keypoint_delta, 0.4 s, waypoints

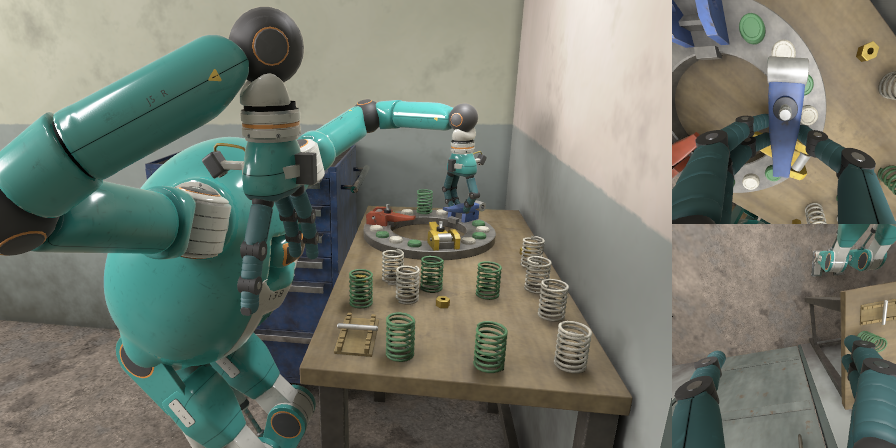R -67 217 504, 0 100 0, 30 0 95, 126, tips 0 -75 146, 12 74 147, -12 74 147. L 330 370 1268, 4 100 2, 47 0 -88, 24, tips 0 21 145, 12 -21 147, -12 -19 146. Base. Camera 1287, -1 31 95, 100 2 0

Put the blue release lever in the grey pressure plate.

R500500500 L503510611498501516506501487t500468483i500528488m500525489 B500500500
